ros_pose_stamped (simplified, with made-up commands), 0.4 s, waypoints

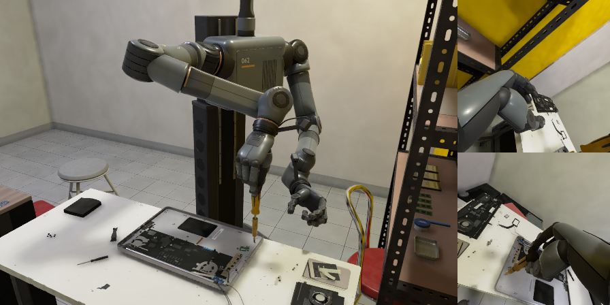R 510 -349 175, 2 -5 -100, 30 -95 5, 6, tips 17 31 123, 25 62 124, 6 45 63, -14 43 56. L 561 -226 81, 32 -95 -4, -94 -32 9, 40, tips 16 -18 123, 26 -75 124, 6 -75 124, -13 -40 67. Camera 1070 -865 582, -73 57 -38, 61 79 1
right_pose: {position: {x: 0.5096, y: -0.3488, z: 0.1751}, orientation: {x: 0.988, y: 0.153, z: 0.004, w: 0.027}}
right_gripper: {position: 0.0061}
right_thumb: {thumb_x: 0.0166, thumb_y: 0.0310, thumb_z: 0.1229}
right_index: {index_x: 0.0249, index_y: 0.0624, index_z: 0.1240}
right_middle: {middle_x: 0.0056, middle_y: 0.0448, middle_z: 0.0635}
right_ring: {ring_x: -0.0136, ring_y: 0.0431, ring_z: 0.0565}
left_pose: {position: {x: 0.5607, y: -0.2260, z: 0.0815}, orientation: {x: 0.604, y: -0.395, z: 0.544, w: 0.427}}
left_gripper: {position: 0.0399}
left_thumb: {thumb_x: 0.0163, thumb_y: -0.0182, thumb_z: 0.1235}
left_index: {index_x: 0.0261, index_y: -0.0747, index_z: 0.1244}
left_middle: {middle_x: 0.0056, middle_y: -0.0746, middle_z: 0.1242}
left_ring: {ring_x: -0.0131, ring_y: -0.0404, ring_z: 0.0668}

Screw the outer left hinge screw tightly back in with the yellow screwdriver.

right_pose: {position: {x: 0.5134, y: -0.3468, z: 0.1733}, orientation: {x: 0.988, y: 0.153, z: 0.004, w: 0.027}}
right_gripper: {position: 0.0000}
right_thumb: {thumb_x: 0.0206, thumb_y: 0.0463, thumb_z: 0.1184}
right_index: {index_x: 0.0240, index_y: 0.0485, index_z: 0.1189}
right_ring: {ring_x: -0.0135, ring_y: 0.0432, ring_z: 0.0565}
left_pose: {position: {x: 0.5608, y: -0.2259, z: 0.0814}, orientation: {x: 0.604, y: -0.395, z: 0.544, w: 0.427}}
left_gripper: {position: 0.0403}
left_thumb: {thumb_x: 0.0164, thumb_y: -0.0182, thumb_z: 0.1235}
left_index: {index_x: 0.0256, index_y: -0.0746, index_z: 0.1244}
left_middle: {middle_x: 0.0056, middle_y: -0.0740, middle_z: 0.1241}
left_ring: {ring_x: -0.0133, ring_y: -0.0406, ring_z: 0.0661}
